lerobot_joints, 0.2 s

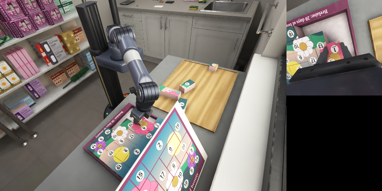R joints 38 79 20 -11 97 145, 522 -414 61, -34 1 -94, 4 100 0, 42. Torso joints 556. Base. Camera 845 -746 653, -46 56 -69, 83 56 -10
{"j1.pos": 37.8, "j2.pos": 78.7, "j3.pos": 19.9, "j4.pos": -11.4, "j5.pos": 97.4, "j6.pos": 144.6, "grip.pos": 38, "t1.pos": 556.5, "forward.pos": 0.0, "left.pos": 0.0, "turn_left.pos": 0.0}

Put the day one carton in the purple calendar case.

{"j1.pos": 37.8, "j2.pos": 78.8, "j3.pos": 19.7, "j4.pos": -11.4, "j5.pos": 97.5, "j6.pos": 144.6, "grip.pos": 47, "t1.pos": 556.5, "forward.pos": 0.1, "left.pos": 0.0, "turn_left.pos": 0.0}
